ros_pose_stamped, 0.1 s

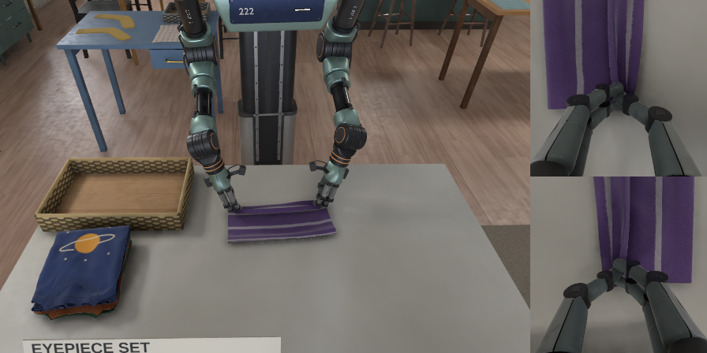R 248 -133 26, 16 32 -93, 99 0 17, 0, tips 0 -4 145, 12 1 147, -12 -1 146. L 249 133 26, 16 -32 -93, -99 0 -17, 0, tips 0 2 145, 12 -2 146, -12 -1 145. Base. Camera 1075 -114 872, -75 7 -66, 9 100 0
right_pose: {position: {x: 0.2483, y: -0.1331, z: 0.0261}, orientation: {x: -0.685, y: -0.705, z: -0.176, w: 0.056}}
right_gripper: {position: 0.0000}
right_thumb: {thumb_x: 0.0000, thumb_y: -0.0041, thumb_z: 0.1450}
right_index: {index_x: 0.0115, index_y: 0.0011, index_z: 0.1471}
right_middle: {middle_x: -0.0115, middle_y: -0.0010, middle_z: 0.1462}
left_pose: {position: {x: 0.2490, y: 0.1328, z: 0.0263}, orientation: {x: 0.685, y: -0.706, z: 0.175, w: 0.055}}
left_gripper: {position: 0.0000}
left_thumb: {thumb_x: 0.0000, thumb_y: 0.0020, thumb_z: 0.1445}
left_index: {index_x: 0.0115, index_y: -0.0022, index_z: 0.1465}
left_middle: {middle_x: -0.0115, middle_y: -0.0006, middle_z: 0.1454}
base: {forward: 0.0000, left: 0.0000, turn_left: 0.000}

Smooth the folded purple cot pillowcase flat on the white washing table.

right_pose: {position: {x: 0.2489, y: -0.1332, z: 0.0272}, orientation: {x: -0.685, y: -0.705, z: -0.176, w: 0.056}}
right_thumb: {thumb_x: 0.0000, thumb_y: 0.0057, thumb_z: 0.1401}
right_index: {index_x: 0.0115, index_y: -0.0081, index_z: 0.1429}
right_middle: {middle_x: -0.0115, middle_y: -0.0084, middle_z: 0.1427}
left_pose: {position: {x: 0.2495, y: 0.1328, z: 0.0274}, orientation: {x: 0.684, y: -0.706, z: 0.175, w: 0.055}}
left_thumb: {thumb_x: 0.0000, thumb_y: -0.0067, thumb_z: 0.1401}
left_index: {index_x: 0.0115, index_y: 0.0058, index_z: 0.1428}
left_middle: {middle_x: -0.0115, middle_y: 0.0050, middle_z: 0.1428}
base: {forward: 0.0002, left: 0.0000, turn_left: 0.000}
